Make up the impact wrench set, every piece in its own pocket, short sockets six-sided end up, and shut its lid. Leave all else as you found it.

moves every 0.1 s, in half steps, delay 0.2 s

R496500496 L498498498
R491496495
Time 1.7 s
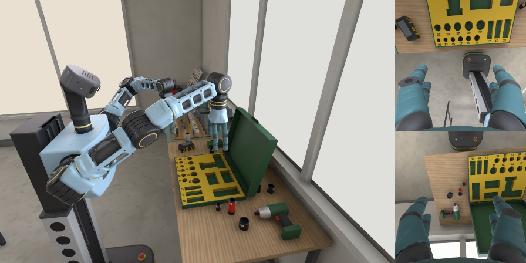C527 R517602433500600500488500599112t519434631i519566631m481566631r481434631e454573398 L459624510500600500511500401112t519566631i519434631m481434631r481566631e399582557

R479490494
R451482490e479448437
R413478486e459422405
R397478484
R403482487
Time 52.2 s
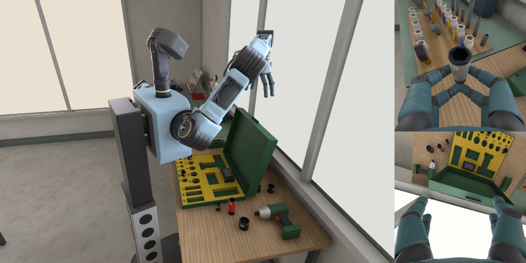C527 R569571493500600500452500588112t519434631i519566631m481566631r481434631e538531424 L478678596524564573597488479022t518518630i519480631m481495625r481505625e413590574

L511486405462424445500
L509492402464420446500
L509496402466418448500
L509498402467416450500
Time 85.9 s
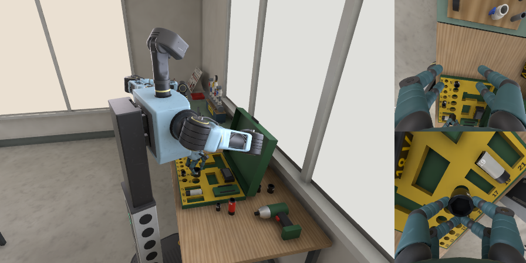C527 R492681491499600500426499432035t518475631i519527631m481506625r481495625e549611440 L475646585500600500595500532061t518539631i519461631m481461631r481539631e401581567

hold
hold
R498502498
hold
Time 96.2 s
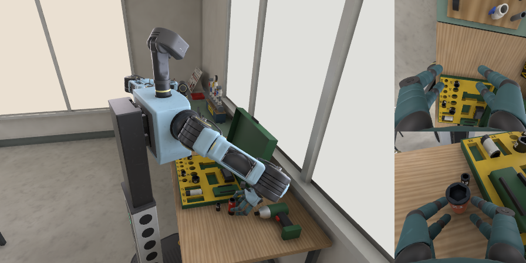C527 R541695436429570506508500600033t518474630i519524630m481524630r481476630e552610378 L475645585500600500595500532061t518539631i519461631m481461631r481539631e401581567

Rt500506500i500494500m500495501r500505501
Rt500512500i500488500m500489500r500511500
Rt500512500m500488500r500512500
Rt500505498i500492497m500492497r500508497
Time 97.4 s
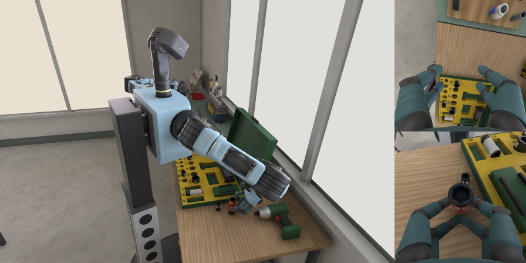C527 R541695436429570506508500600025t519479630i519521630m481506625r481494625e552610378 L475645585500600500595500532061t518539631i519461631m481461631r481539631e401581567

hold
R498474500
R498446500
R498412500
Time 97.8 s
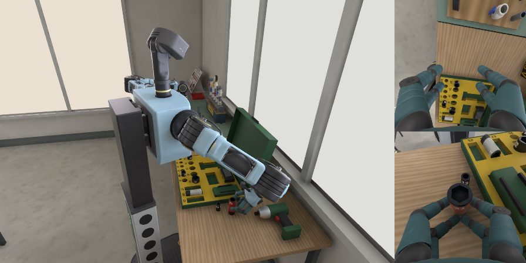C527 R541695436429570506508500600026t519478630i519521631m481508627r481492627e552610378 L475645585500600500595500532061t518539631i519461631m481461631r481539631e401581567

R496392500504496500500t500513497i500482494m500496499r500504499
R488400501516484500500t500515496i500478492m500492497r500508497
R479420506530468499500t500517494i500475489m500489495r500511495
R467448508544452499500t500519493i500470486m500487493r500513493
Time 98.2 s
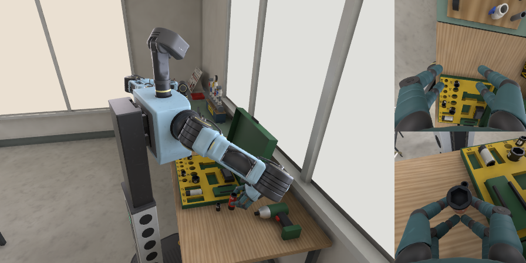C527 R541683436430571506507499600025t519479630i519521631m481507626r481493626e552603372 L475645585500600500595500532061t518539631i519461631m481461631r481539631e401581567

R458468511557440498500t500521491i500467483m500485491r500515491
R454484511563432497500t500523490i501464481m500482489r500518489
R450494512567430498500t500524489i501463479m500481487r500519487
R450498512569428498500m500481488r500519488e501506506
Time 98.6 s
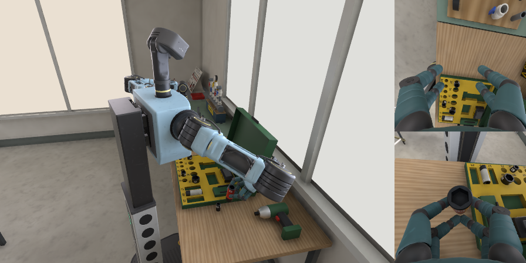C527 R536674437429571505483477596024t519480630i519520631m481505626r481495626e551602370 L475645585500600500595500532061t518539631i519461631m481461631r481539631e401581567

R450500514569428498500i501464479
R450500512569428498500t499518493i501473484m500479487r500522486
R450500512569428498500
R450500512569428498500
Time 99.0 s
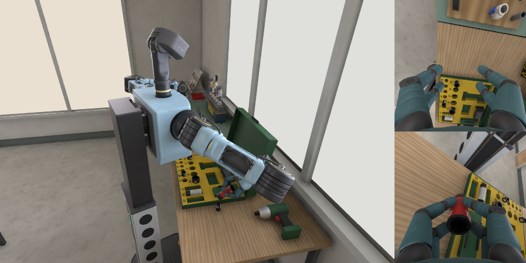C527 R529674439429570503450447569007t519488628i519511628m481505626r481494626e551603371 L475645585500600500595500532061t518539631i519461631m481461631r481539631e401581567

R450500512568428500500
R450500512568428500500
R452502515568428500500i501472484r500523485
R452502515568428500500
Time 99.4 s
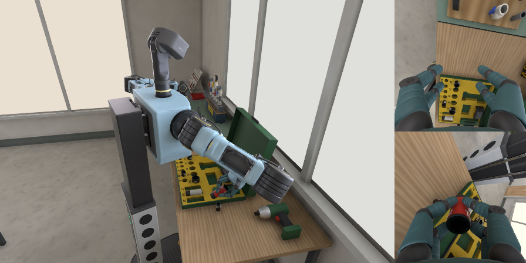C527 R521675441429570501432431523007t519488629i519511628m481505626r481494626e551605372 L475645585500600500595500532061t518539631i519461631m481461631r481539631e401581567

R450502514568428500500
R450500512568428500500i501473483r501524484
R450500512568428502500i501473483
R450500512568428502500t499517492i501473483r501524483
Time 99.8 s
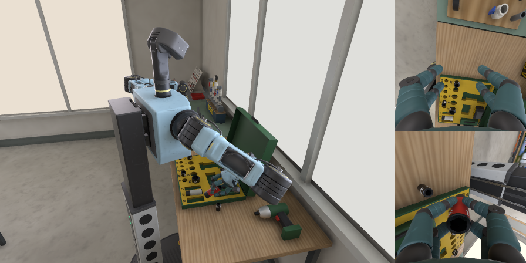C527 R514675444429570499433432471007t519488629i519511629m481505626r481494626e551608374 L475645585500600500595500532061t518539631i519461631m481461631r481539631e401581567

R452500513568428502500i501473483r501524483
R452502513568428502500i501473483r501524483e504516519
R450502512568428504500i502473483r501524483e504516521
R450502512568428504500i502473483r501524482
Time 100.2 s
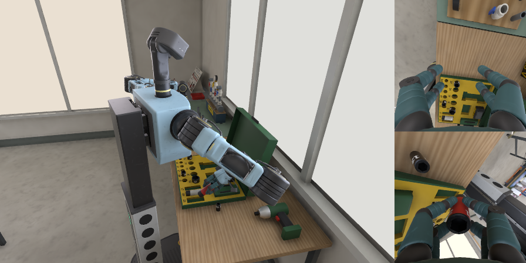C527 R507676446429570497453450427007t519488629i519511629m481505626r481494626e551611376 L475645585500600500595500532061t518539631i519461631m481461631r481539631e401581567

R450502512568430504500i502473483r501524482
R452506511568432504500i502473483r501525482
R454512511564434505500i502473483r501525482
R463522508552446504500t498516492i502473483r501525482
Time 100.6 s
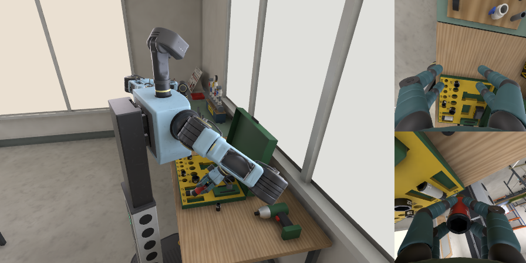C527 R499676448429570495487480403007t519488629i519511629m481505626r481494626e551614380 L475645585500600500595500532061t518539631i519461631m481461631r481539631e401581567

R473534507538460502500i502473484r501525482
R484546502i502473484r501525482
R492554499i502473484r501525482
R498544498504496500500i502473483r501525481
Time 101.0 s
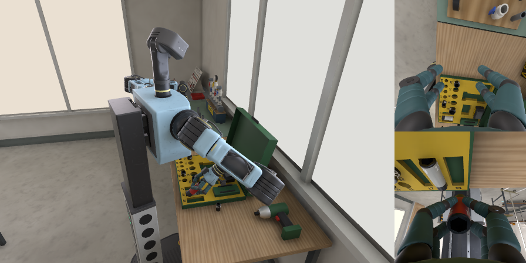C527 R494680450429570494515507401007t519488629i519511629m481505626r481495626e550618383 L475645585500600500595500532061t518539631i519461631m481461631r481539631e401581567

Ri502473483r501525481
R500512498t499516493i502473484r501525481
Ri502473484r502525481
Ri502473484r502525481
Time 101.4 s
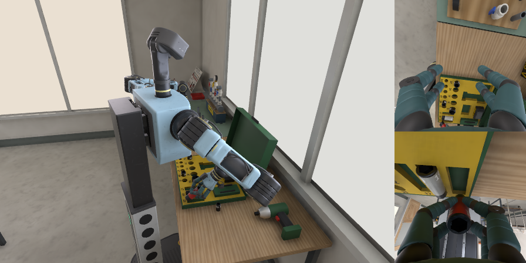C527 R493687450429570494518510402007t519488629i519511629m481505626r481495626e549620384 L475645585500600500595500532061t518539631i519461631m481461631r481539631e401581567

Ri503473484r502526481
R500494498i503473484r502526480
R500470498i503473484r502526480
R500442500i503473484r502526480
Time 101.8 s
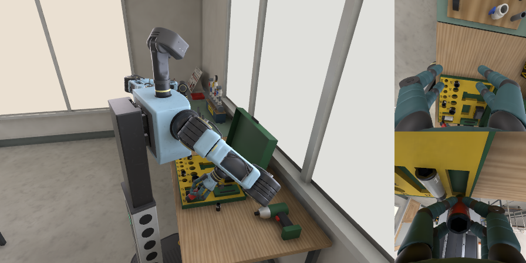C527 R493687450429570494518510402007t519488629i519511629m481505626r481495626e549620384 L475645585500600500595500532061t518539631i519461631m481461631r481539631e401581567

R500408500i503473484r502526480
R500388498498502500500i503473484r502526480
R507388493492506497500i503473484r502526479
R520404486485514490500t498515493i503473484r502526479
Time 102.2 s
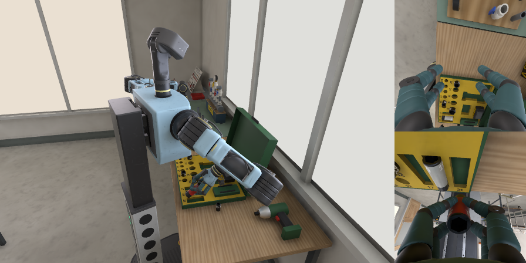C527 R493676450429571494518510402007t519488629i519511629m481505626r481495626e550616382 L475645585500600500595500532061t518539631i519461631m481461631r481539631e401581567

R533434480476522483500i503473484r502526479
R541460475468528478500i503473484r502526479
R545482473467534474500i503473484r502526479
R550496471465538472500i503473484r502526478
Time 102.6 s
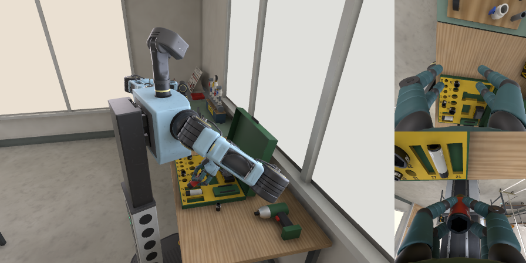C527 R498664448434575494509499400007t519488629i519511629m481505626r481495626e552610378 L475646585500600500595500532061t518539631i519461631m481461631r481539631e401581567

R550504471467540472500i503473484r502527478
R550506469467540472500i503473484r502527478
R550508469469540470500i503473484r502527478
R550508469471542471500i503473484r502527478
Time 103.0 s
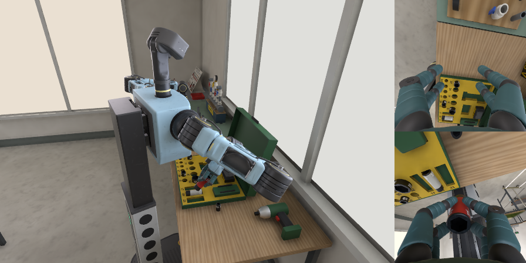C527 R505664444444582492487482403007t519488629i519511629m481505626r481495626e552606374 L475645585500600500595500532061t518539631i519461631m481461631r481539631e401581567

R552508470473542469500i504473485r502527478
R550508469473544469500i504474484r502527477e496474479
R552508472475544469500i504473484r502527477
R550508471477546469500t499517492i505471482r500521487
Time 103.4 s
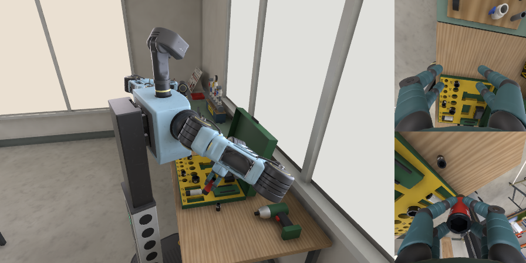C527 R513666439456589490462472412007t519488629i519511629m481505626r481495626e551603371 L475645585500600500595500532061t518539631i519461631m481461631r481539631e401581567

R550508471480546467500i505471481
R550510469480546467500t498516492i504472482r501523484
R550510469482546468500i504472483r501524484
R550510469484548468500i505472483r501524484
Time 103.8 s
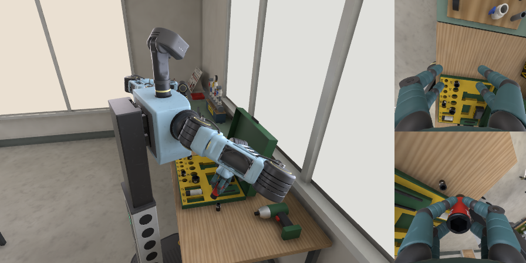C527 R522668435468594489438470428007t519488629i519511629m481505626r481494626e550599367 L475645585500600500595500532061t518539631i519461631m481461631r481539631e401581567

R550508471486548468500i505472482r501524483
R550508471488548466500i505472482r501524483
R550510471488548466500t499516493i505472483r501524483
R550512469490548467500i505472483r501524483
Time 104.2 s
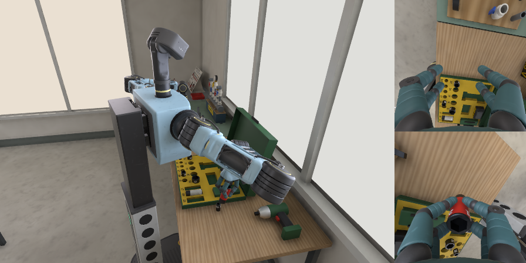C527 R530670431481597487417477448007t519488629i519511629m481505626r481495626e547598364 L475645585500600500595500532061t518539631i519461631m481461631r481539631e401581567

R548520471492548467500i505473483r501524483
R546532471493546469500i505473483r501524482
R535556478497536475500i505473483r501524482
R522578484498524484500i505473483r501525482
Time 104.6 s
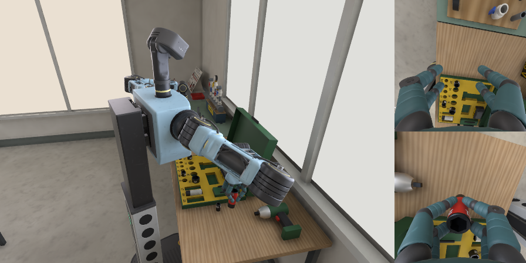C527 R538673427495599485404491472007t519488629i519511629m481505626r481495626e545597361 L475645585500600500595500532061t518539631i519461631m481461631r481539631e401581567

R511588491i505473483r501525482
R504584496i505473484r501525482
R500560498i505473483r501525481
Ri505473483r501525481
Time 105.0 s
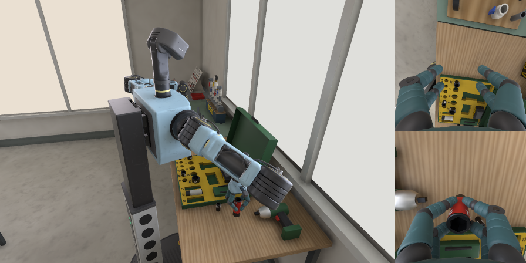C527 R541685425500599484402497483007t519488629i519511629m481505626r481495626e545601363 L475645585500600500595500532061t518539631i519461631m481461631r481539631e401581567

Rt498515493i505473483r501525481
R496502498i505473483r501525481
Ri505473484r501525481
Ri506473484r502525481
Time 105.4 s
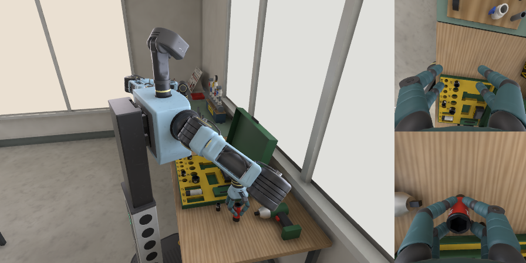C527 R541689425500599485402497482007t519488629i519511629m481505626r481495626e546603364 L475645585500600500595500532061t518539631i519461631m481461631r481539631e401581567

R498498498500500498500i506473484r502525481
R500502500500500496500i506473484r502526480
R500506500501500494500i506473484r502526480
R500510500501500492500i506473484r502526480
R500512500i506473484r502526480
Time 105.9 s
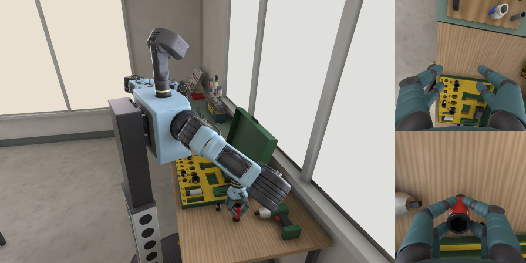C527 R541690425502599485402499482007t519488629i519511629m481505626r481495626e546603364 L475645585500600500595500532061t518539631i519461631m481461631r481539631e401581567

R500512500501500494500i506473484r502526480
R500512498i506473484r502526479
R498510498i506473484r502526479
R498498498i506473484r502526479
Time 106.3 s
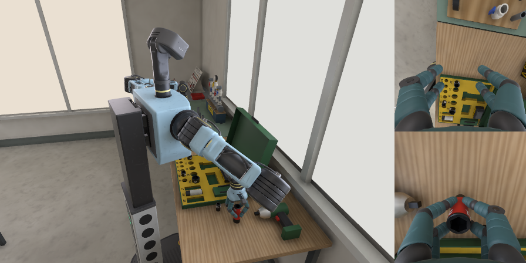C527 R541692425505599485402502482007t519488629i519511629m481505626r481495626e546604365 L475645585500600500595500532061t518539631i519461631m481461631r481539631e401581567

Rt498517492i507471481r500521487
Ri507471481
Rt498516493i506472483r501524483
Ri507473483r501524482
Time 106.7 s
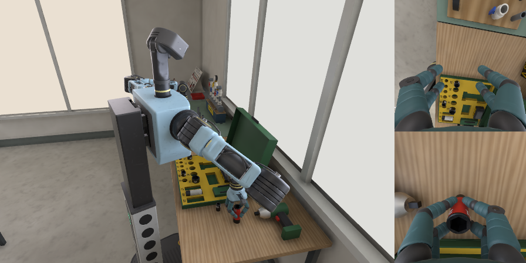C527 R541692425505599485402502482007t519488629i519511629m481505626r481495626e545604364 L475646585500600500595500532061t518539631i519461631m481461631r481539631e401581568

Ri507473483r501524482
R498500498t499514494i505476486m500482489r501521486
Rt499506498i503489496m500492496r500510495
Rt500499500i500501500m500501500r500499500
Rt500497500i500503500m500503500r500497500
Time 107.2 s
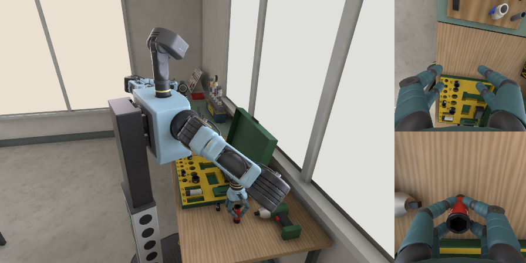C527 R541692425505599485402502482008t519488630i519511629m481505626r481494626e545604364 L475645585500600500595500532061t518539631i519461631m481461631r481539631e401581567

Rt500495499i500504499m500504500r500495500
Rt499489500i500511500m500514502r500486502
Rt499488501i500513501m500519504r500481504
Ri500513501r500484504
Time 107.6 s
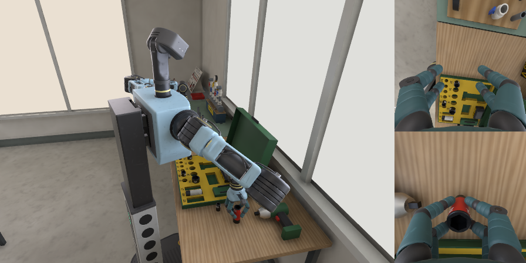C527 R541692425505599485402502482020t519481629i519518630m481511627r481489627e545604364 L475645585500600500595500532061t518539631i519461631m481461631r481539631e401581567

Rt500497501i500505501m500509503r500492503
hold
Ri500498501
Rt500501500i500498500
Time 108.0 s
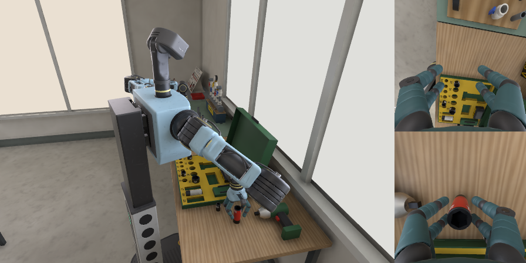C527 R541692425505599485402502482037t519473631i519527631m481526631r481474631e545604364 L475645585500600500595500532061t518539631i519461631m481461631r481539631e401581567

Ri500499500
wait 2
R498478498t500490500i500510500m500509500r500490500
R498454498t500484500i500516500m500515500r500484500
R498426500498498500500i500514500m500514500
R496412502496496498500t500493500
R491426505489488493500
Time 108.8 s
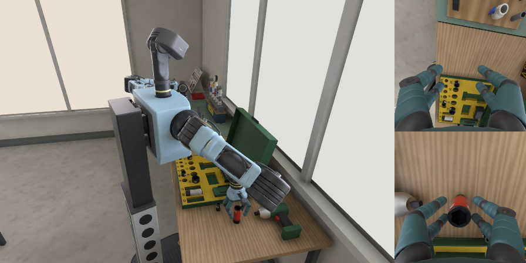C527 R541688425505599485402502482057t519462631i519536631m481535631r481464631e545602363 L475645585500600500595500532061t518539631i519461631m481461631r481539631e401581567

R487452511480478486500
R480484520464466480500
R473504527453456474500e552576627
R468518533441448471500e557578668
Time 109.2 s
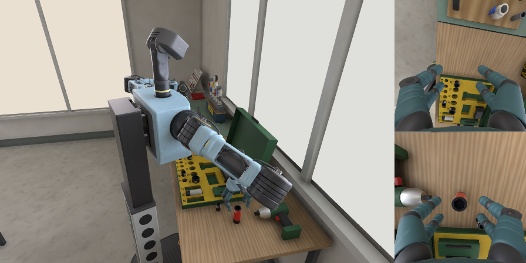C527 R540678426510597480403505476067t519459631i519541631m481541631r481459631e548603366 L475645585500600500595500532061t518539631i519461631m481461631r481539631e401581568

R466522534437446471500e552564695
R470522533437450473500e541540704
R475522527444458478500e528512696
R484524518458470483500e515498653
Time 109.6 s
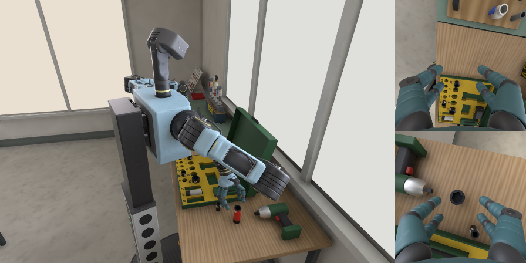C527 R536680430531585458414506450067t519459631i519541631m481541631r481459631e556614392 L475645585500600500595500532061t518539631i519461631m481461631r481539631e401581567

R491526509473482491500e504494603
R498520502
hold
R500506498
